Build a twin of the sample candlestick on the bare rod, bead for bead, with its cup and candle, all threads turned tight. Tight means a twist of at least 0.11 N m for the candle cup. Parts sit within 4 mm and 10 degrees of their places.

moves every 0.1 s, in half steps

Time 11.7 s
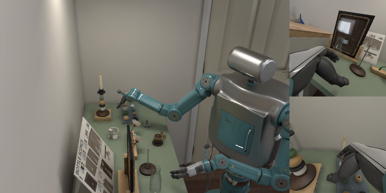C529 R462740662442580515523499597046t515504624i516588625m506544574e552725615 L547748514426549546559512580071t515496624i521411626m504410625e667740495

R532532539499530502500t500514500i500486500m500500498 L500502500t500496500i500502500m500502500
R529530540500530500500t500505500i500497500m500499500 Lt500486499i500508499m500504499
R523526538502528501500t500511500i500489500m500500499 Lt500497500i500503500m500503500
R519522534502524501500t500498500i500503500m500500501 Lt500491500i500506500m500505500
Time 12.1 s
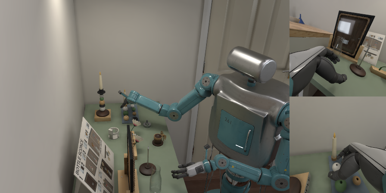C529 R468747672446579528545499589031t515515625i516578625m506544574e552725615 L547748514426549546558512580051t515485624i521420625m504417625e667740495

R514520525500518500500 Lt500503500i500499500m500502500
R507518516500510500500
R501510507
R499504502500502500500
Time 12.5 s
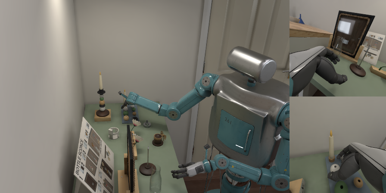C529 R470750675448579532551499586037t515511625i516582625m506544574e551724616 L547748514426549546558512580053t515487624i521419625m504419625e667740495

R500500500
hold
R500502500t500503500i500497500
R500518500t500509500i500492500
R500534500t500512500i500489500
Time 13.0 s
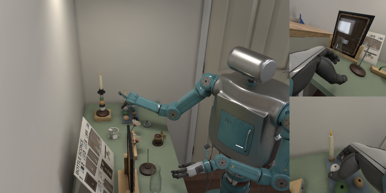C529 R470751675448579532552499586033t515514625i516579625m506544574e551724616 L547748514426549546558512580054t515487624i521419625m504419625e667740495

R500536500t500503500i500497500
R502528501t500509498i500491498m500500498
R502514501t500502500i500497500m499500500
R500504500t500503500m500500501
